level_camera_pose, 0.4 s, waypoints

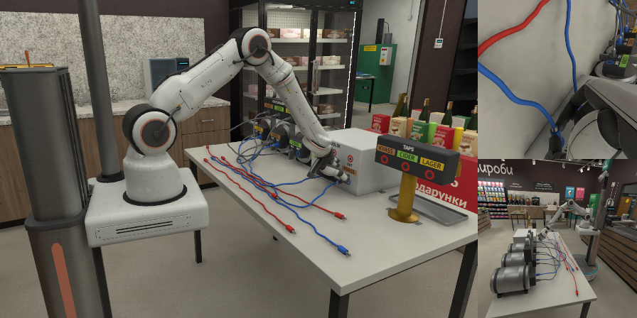R 415 509 1215, 78 62 8, -32 29 90, 2, tips 26 49 155, 26 81 157, 9 64 88, -15 62 79, -31 59 72. Base. Camera 1362, 0 32 95, 100 1 0
R604627554578562508468529590002t500500500i500500500m500500500r500500500l500500500 B500500500

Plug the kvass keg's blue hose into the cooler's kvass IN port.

R600620554571569515455529584000t503525486i506476485m500500499r500500498l500501499
